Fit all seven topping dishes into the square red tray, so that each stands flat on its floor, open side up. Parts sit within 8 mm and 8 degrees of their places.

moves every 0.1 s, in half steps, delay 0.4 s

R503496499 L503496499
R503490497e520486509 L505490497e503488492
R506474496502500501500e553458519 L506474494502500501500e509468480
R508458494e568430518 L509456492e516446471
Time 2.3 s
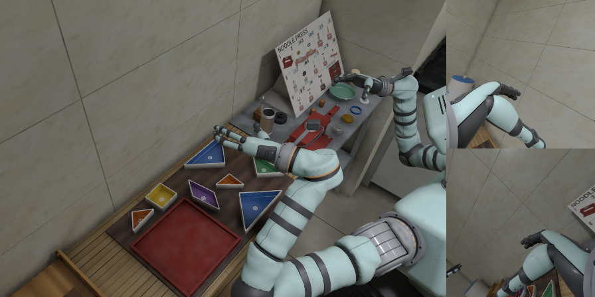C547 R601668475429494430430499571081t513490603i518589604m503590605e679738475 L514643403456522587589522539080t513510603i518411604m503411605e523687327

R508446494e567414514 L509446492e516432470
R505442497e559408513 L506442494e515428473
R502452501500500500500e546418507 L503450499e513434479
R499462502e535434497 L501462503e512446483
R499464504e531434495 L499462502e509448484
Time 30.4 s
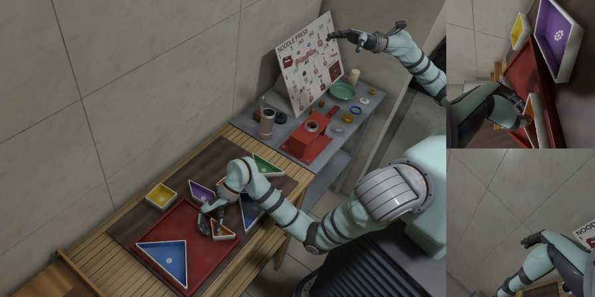C547 R597645501429494430430499571081t513490603i518589604m503590605e703694506 L502741398510585449599493509013t512474605i517448606m503448605e576733387

L518492567502534501500e501500498
L518496567504536501500
L518498567504536501500
L518498567504534501500
L518498567504536501500e480498491
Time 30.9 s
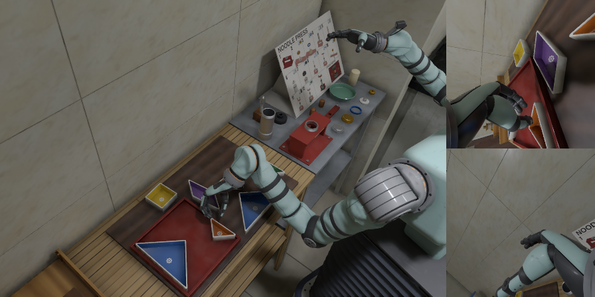C547 R597645501429494430430499571081t513490603i518589604m503590605e703694506 L504733408501586449599494491016t512475605i518446606m503446605e577732392

L518498567504536501500e463496479
L516498566504536499500e454492479
L517500564503536499500e458488486
L516506560503534499500e468490494
L514510553504530499500e476492496
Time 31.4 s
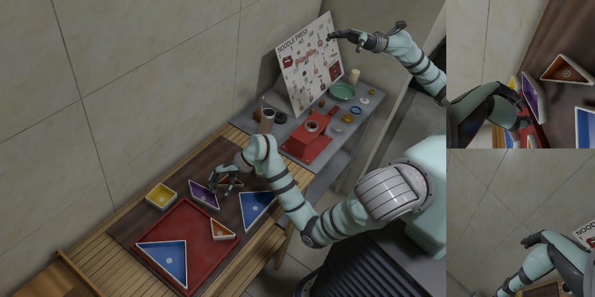C547 R597645502429493430430499571081t513490603i518589604m503590605e702694506 L508732428482587453590496457017t512475605i518446606m503446605e575732390

L511514537504520499500e483494494
L506514521503512499500
L502508507
hold
hold
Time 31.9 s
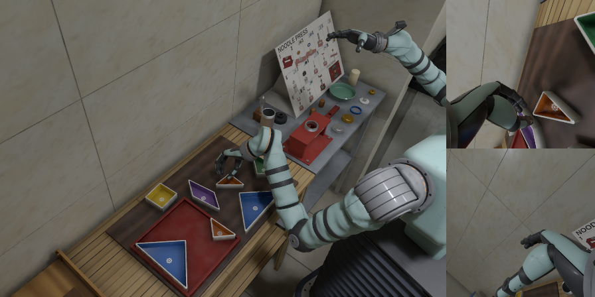C547 R597645501429494430430499571081t513490603i518589604m503590605e703694506 L512734446468587462572496431017t512476605i518446606m503446605e566730387

L501508498
L501520498t500496500i500504500m500503500
L501528498t500493500i500506500m500506500
L501530498i500506500
L501522498t500494500i500507500m500506500
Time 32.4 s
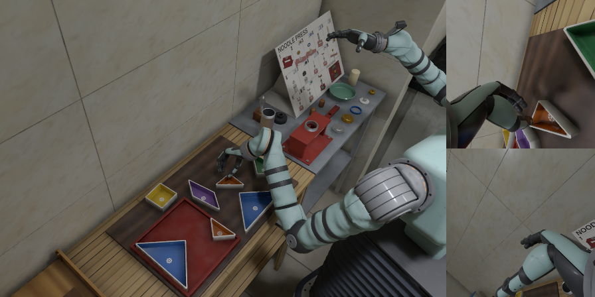C547 R597645501429494430430499571081t513490603i518589604m503590605e703693506 L512736449467588465568497427017t512476605i518446606m503446605e565729386

L501512498t500494500i500507500m500506500
Lt500494499i500501499m500506499
Lt501496498i499505498m500501499
Lt501491496i499508497m501502498
Lt502487494i499511495m501503497
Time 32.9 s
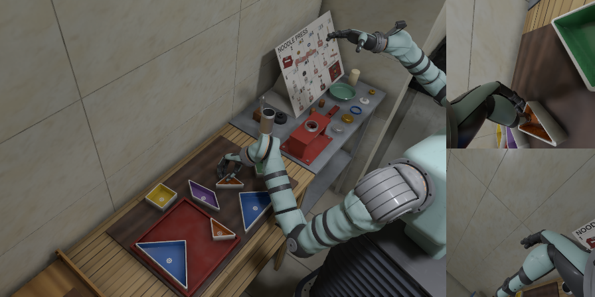C547 R597645501429494430430499571081t513490603i518589604m503590605e703693506 L512744449467588465568497427004t512469605i518452606m503452606e565730382

Li499510496
Lt502486495m500504498
hold
L501486498
L501474498
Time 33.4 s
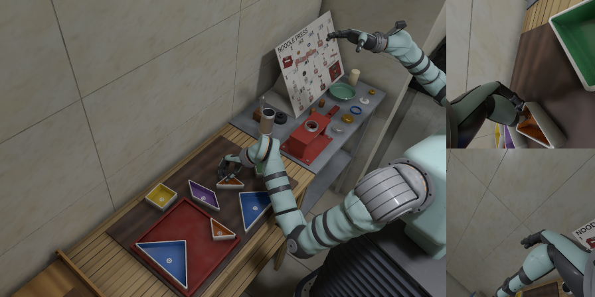C547 R597645501429494430430499571081t513490603i518589604m503590605e703693506 L512745449467588465568497427000t513467604i518455606m504455605e565730382

L501454498500502500500
L499440496500504500500
L496444488500512500500e485492506
L492456480500522500500
L488472473500530500500
